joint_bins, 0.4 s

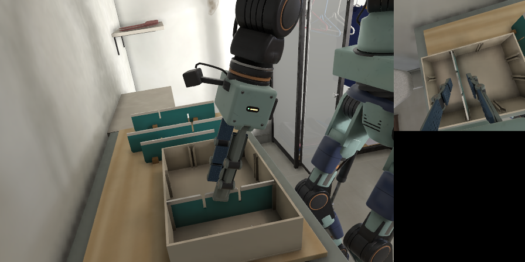R joints -36 42 -15 97 -1 27 35, 597 204 923, 33 -5 -94, -15 -99 0, 44. Torso joints 394. Base. Camera 709 569 1213, -20 -87 -44, -95 29 -13

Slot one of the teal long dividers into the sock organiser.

155 107 134 143 128 129 101 81 128 128 128 128
